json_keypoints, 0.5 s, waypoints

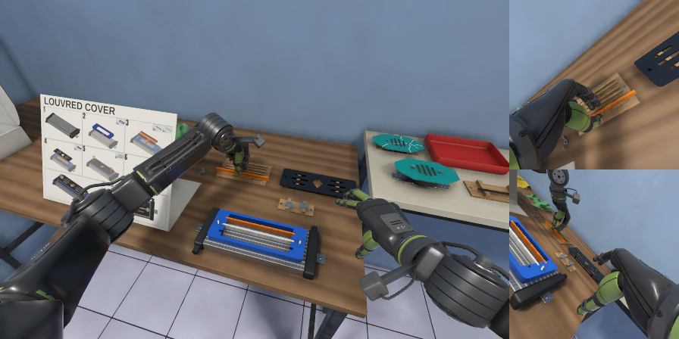R 460 -87 107, 44 22 -87, 77 41 49, 96, tips 15 -10 124, 24 103 125, 6 104 125, -10 40 66, -21 39 60. L 652 230 40, -1 -2 -100, -100 0 1, 14, tips 15 -32 124, 24 -62 125, 6 -61 125, -10 -40 66, -22 -39 60. Base. Camera 104 24 527, 73 22 -64, 28 -96 0
{"right": {"points": [407.6, -113.8, 211.9, 415.2, -110.6, 78.9, 504.5, -63.2, 135.7], "thumb": [15.1, -10.1, 123.7], "index": [24.1, 103.5, 125.1], "middle": [6.0, 103.6, 125.3], "ring": [-10.1, 40.1, 66.1], "little": [-21.5, 39.2, 59.7]}, "left": {"points": [652.9, 233.1, 160.4, 635.0, 230.1, 40.6, 669.3, 230.1, 40.4], "thumb": [14.9, -32.0, 124.1], "index": [23.6, -61.7, 125.4], "middle": [6.0, -60.9, 125.0], "ring": [-10.1, -40.1, 65.9], "little": [-21.6, -39.4, 59.6]}, "base": [0.0, 0.0, 0.000]}

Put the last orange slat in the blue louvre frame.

{"right": {"points": [407.7, -113.8, 211.9, 415.3, -110.6, 78.8, 504.6, -63.2, 135.7], "thumb": [15.2, -10.1, 123.9], "index": [24.2, 103.5, 125.3], "middle": [6.1, 104.2, 125.3], "ring": [-10.2, 40.2, 65.4], "little": [-21.2, 39.2, 59.7]}, "left": {"points": [653.0, 232.3, 148.8, 634.9, 229.3, 29.0, 669.3, 229.3, 28.7], "index": [23.5, -62.4, 125.3], "little": [-21.3, -39.4, 59.7]}, "base": [0.0, 0.1, 0.000]}
